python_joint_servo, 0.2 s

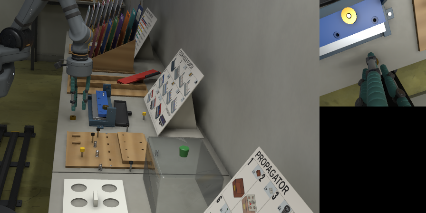R joints -45 70 21 131 -8 32 -55, 423 -2 51, 1 0 -100, 38 -92 0, 36. Torso joints 712. Base. Camera 394 -1759 742, 19 92 -35, 98 -16 12
arm.servo_j([-0.793, 1.221, 0.367, 2.289, -0.134, 0.554, -0.968])
arm.gripper.move(0.036)
torso.move(0.712)
base.move(0.000, 0.000, 0.000)

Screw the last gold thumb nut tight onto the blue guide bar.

arm.servo_j([-0.801, 1.241, 0.377, 2.346, -0.139, 0.483, -1.044])
